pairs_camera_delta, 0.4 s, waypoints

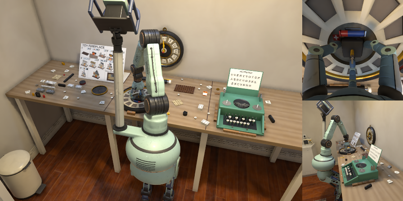R -94 -28 1780, 1 79 61, -70 -43 57, 64, tips 0 -40 147, 35 19 146, -35 20 147. Base. Camera 1858, -2 -80 -60

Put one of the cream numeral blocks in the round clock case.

position x=+1 y=-51 z=-34 grip=+1 thumb thumb_x=+0 thumb_y=+0 thumb_z=+0 index index_x=+0 index_y=+1 index_z=+1 middle middle_x=+0 middle_y=+0 middle_z=+0 | base forward=+0 left=+0 turn_left=+0.0
